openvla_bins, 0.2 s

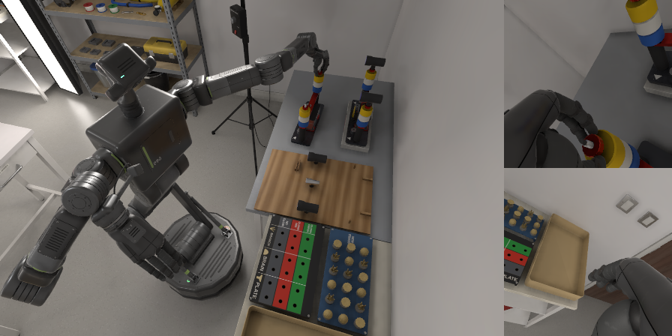R -221 201 714, 5 62 79, 84 40 -36, 96, tips 15 -12 123, 21 106 124, 4 106 125, -13 107 122, -28 104 102. L 335 -477 1486, 4 62 78, -78 51 -37, 23, tips 17 -27 124, 23 -67 125, 6 -64 125, -9 -40 61, -21 -39 55. Base. Camera 1126, -5 -61 -79

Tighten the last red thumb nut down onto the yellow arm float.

129 128 128 128 128 128 255 128 128 128 128 128 128 128 128 128 128 128 128 128 128 128 128 128 128 126 92 83 60 128 128 128 128 128 128 128 128 128 128 128 128 128 128 128 128 128 128
